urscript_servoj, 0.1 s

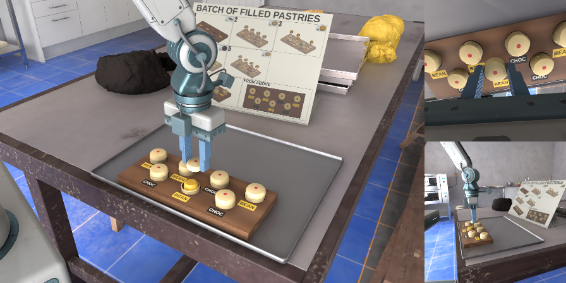R joints -8 25 -16 125 13 32 -29, 462 -41 75, 0 0 -100, 20 -98 0, 35. Torso joints 456. Base. Camera 107 -513 477, 55 65 -52, 76 -65 0
servoj([-0.1400, 0.4338, -0.2805, 2.1771, 0.2218, 0.5537, -0.5024])
rq_move(173)
set_torso([0.456])
set_base([0.000, 0.000, 0.0000])

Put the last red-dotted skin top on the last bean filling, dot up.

servoj([-0.1143, 0.4182, -0.2761, 2.2380, 0.2245, 0.5111, -0.5333])
rq_move(174)
set_base([0.000, 0.000, -0.0002])
